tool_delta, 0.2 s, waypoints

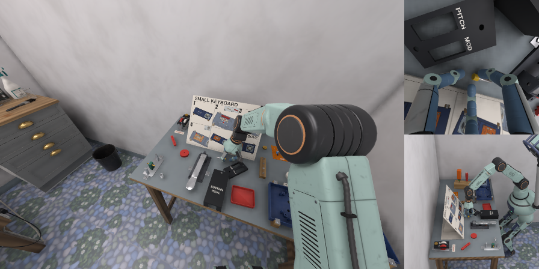R 138 598 481, -17 98 7, -93 -18 32, 29, tips 0 -23 146, 19 11 146, -19 11 146. Base. Camera 617, 0 66 75, 100 0 0

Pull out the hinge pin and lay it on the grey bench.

R499506473499500500519t500484501i511505500m490506500 B500500500
